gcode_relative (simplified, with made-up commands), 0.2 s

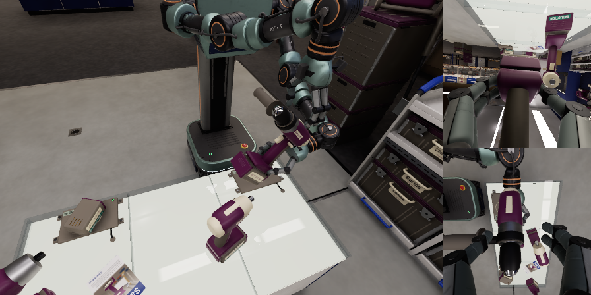R 657 -28 422, 0 0 -100, 100 3 0, 81, tips 0 -50 146, 12 48 147, -12 49 146. L 641 -83 212, -1 -97 -25, 100 0 -3, 58, tips 0 40 145, 12 -35 146, -12 -35 147. Camera 1021 -396 746, -66 26 -71, 34 94 3

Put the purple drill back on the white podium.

T1 G91 G1 X0.7 Y-0.5 Z-1.7 A0.0 B0.0 C0.0 S82.0
T2 G91 G1 X8.0 Y-6.3 Z23.0 A-0.5 B0.2 C0.0 S42.8
